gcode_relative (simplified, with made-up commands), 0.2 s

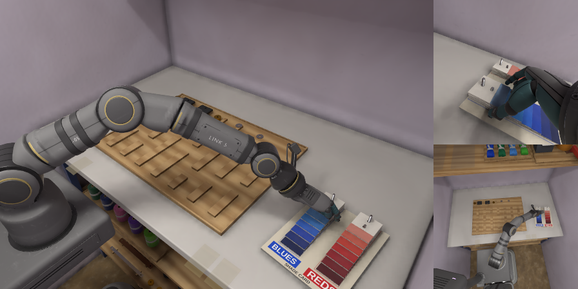R 518 -481 37, 48 -7 -88, -12 -99 2, 44, tips 13 1 105, 13 77 106, 5 37 60. Base. Camera -26 -636 651, 58 53 -62, 65 -76 -4

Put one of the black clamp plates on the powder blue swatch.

G91 G1 X4.3 Y13.7 Z20.6 A0.0 B0.0 C0.0 S43.7
M100 (middle) 0.0 -0.7 2.0
